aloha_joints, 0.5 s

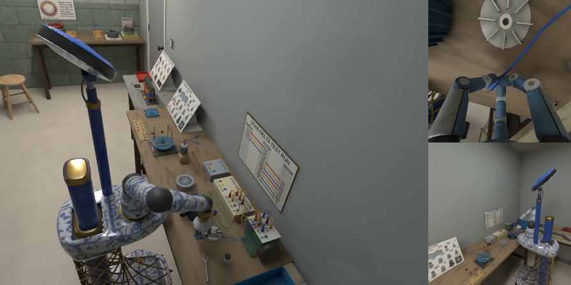R joints 87 54 64 130 106 -49 -55, 347 -190 55, 0 -1 -100, -9 -100 1, 4, tips 0 -13 144, 6 6 142, -5 7 142. Torso joints 585. Base. Camera -59 -966 1302, 37 71 -59, 92 -39 11
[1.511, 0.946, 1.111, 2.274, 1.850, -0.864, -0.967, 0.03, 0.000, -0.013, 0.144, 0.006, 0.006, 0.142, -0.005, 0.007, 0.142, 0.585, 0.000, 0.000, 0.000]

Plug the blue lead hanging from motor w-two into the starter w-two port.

[1.643, 0.770, 1.399, 2.274, 2.018, -0.960, -1.136, 0.03, 0.000, 0.005, 0.133, -0.012, -0.007, 0.128, 0.012, -0.006, 0.128, 0.584, 0.000, 0.000, 0.000]
